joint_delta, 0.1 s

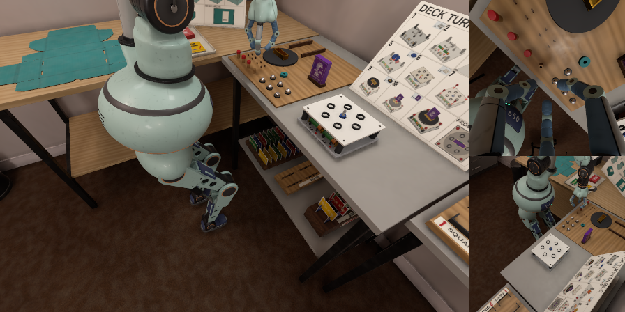R joints -9 6 139 -5 26 84, 286 45 916, 1 -1 -100, 34 -94 1, 39, tips 0 -28 146, 24 14 146, -24 14 146. Torso joints 263. Base. Camera -155 -623 1278, 30 57 -77, 89 -45 2

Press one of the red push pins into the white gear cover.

R424518482491505553501t500499500i500501500m499501500 B500500500
